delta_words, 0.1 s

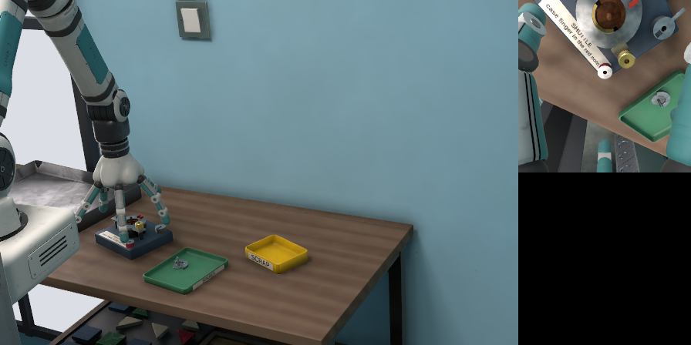R -347 755 1632, 0 100 0, 67 0 -74, 158, tips 0 -90 147, 112 -37 129, 52 72 147, -53 73 147, -111 -36 130. Camera 852, -3 38 92, 100 8 0

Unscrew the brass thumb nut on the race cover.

R up 2 away 1 cw 1t500505500i500500500m499499500r501499500l498500498
